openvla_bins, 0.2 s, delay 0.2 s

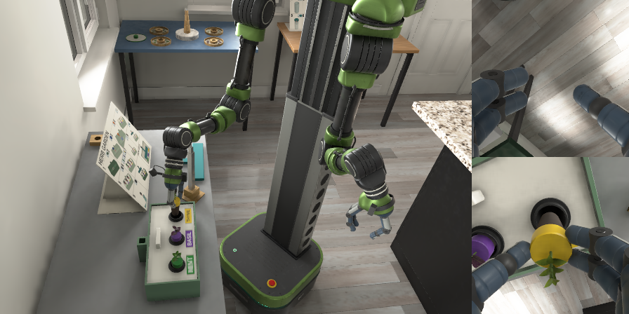R -215 152 1288, -6 77 64, 14 -62 77, 27, tips 0 -24 145, 12 21 146, -12 21 146. L 372 211 1058, -6 76 65, 81 42 -41, 38, tips 0 29 145, 12 -27 146, -12 -27 146. Base. Camera 1916, 6 -77 -64

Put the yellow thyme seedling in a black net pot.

127 139 137 127 128 128 25 128 128 128 128 128 128 128 128 128 128 128 128 128 128 128 78 128 128 128 128 128 128 128 128 128 128 128 128
